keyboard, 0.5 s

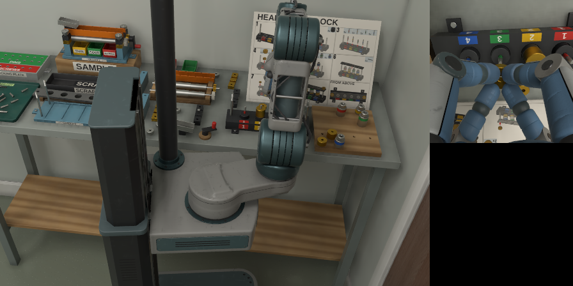R 222 843 1206, 0 100 0, -59 0 81, 11, tips 0 -15 154, 14 0 155, 0 14 155, -16 0 154. Base. Camera 963, 2 65 76, 100 -3 0

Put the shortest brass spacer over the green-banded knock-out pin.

> f29 x11
